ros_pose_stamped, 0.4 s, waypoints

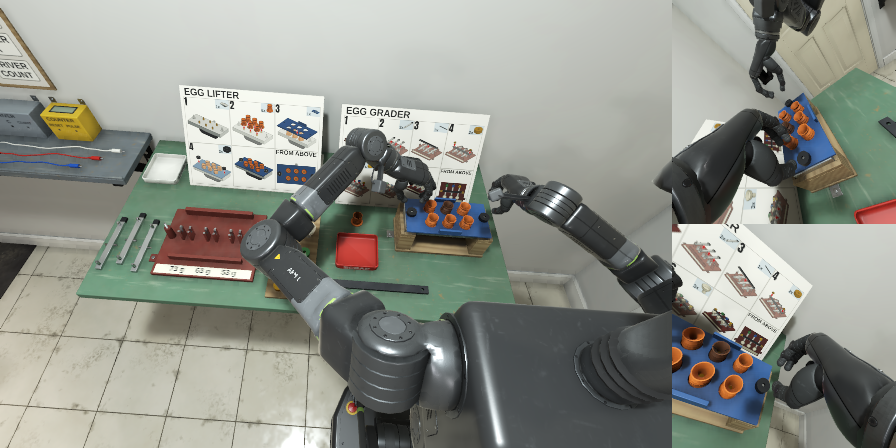R 474 -108 177, 18 2 -98, 98 -8 18, 24, tips 16 29 123, 23 68 125, 6 69 124, -10 40 65, -21 39 58. L 473 107 179, 6 -20 -98, -6 98 -21, 29, tips 15 -25 123, 23 -69 125, 6 -70 125, -10 -40 66, -21 -40 60. Base. Camera -103 303 842, 58 0 -81, 6 -100 4
right_pose: {position: {x: 0.4745, y: -0.1081, z: 0.1772}, orientation: {x: 0.731, y: 0.677, z: 0.073, w: 0.055}}
right_gripper: {position: 0.0243}
right_thumb: {thumb_x: 0.0155, thumb_y: 0.0293, thumb_z: 0.1230}
right_index: {index_x: 0.0233, index_y: 0.0683, index_z: 0.1245}
right_middle: {middle_x: 0.0064, middle_y: 0.0687, middle_z: 0.1243}
right_ring: {ring_x: -0.0100, ring_y: 0.0399, ring_z: 0.0649}
right_little: {little_x: -0.0215, little_y: 0.0392, little_z: 0.0583}
left_pose: {position: {x: 0.4734, y: 0.1072, z: 0.1789}, orientation: {x: -0.033, y: 0.994, z: -0.103, w: 0.029}}
left_gripper: {position: 0.0290}
left_thumb: {thumb_x: 0.0153, thumb_y: -0.0254, thumb_z: 0.1234}
left_index: {index_x: 0.0234, index_y: -0.0689, index_z: 0.1249}
left_middle: {middle_x: 0.0063, middle_y: -0.0700, middle_z: 0.1246}
left_ring: {ring_x: -0.0100, ring_y: -0.0402, ring_z: 0.0657}
left_little: {little_x: -0.0214, little_y: -0.0395, little_z: 0.0596}
base: {forward: 0.0000, left: 0.0000, turn_left: 0.000}

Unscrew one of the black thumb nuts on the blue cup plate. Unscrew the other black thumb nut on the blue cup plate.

right_pose: {position: {x: 0.4757, y: -0.1026, z: 0.1645}, orientation: {x: 0.860, y: 0.509, z: 0.001, w: 0.003}}
right_gripper: {position: 0.0318}
right_thumb: {thumb_x: 0.0152, thumb_y: 0.0237, thumb_z: 0.1245}
right_index: {index_x: 0.0233, index_y: 0.0704, index_z: 0.1256}
right_middle: {middle_x: 0.0064, middle_y: 0.0707, middle_z: 0.1253}
right_ring: {ring_x: -0.0105, ring_y: 0.0403, ring_z: 0.0652}
right_little: {little_x: -0.0206, little_y: 0.0393, little_z: 0.0593}
left_pose: {position: {x: 0.4755, y: 0.1005, z: 0.1689}, orientation: {x: 0.261, y: 0.965, z: -0.019, w: 0.005}}
left_gripper: {position: 0.0320}
left_thumb: {thumb_x: 0.0152, thumb_y: -0.0230, thumb_z: 0.1244}
left_index: {index_x: 0.0242, index_y: -0.0699, index_z: 0.1254}
left_middle: {middle_x: 0.0063, middle_y: -0.0695, middle_z: 0.1249}
left_ring: {ring_x: -0.0100, ring_y: -0.0402, ring_z: 0.0656}
left_little: {little_x: -0.0214, little_y: -0.0385, little_z: 0.0594}
base: {forward: 0.0000, left: -0.0004, turn_left: 0.000}
